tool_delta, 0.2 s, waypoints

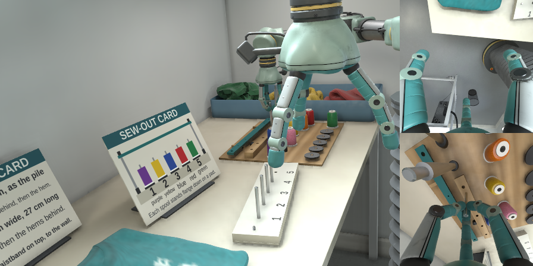R 214 394 1521, 0 100 0, 17 0 -99, 3, tips 0 -10 146, 8 4 146, -9 5 146. L 135 184 526, 0 100 0, -13 0 99, 142, tips 0 82 147, 71 -41 147, -71 -41 147. Camera 506, -3 29 96, 99 11 0

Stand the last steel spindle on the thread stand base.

R463554491500500500497t500506497i491495495m509496495 L500500500500500500500
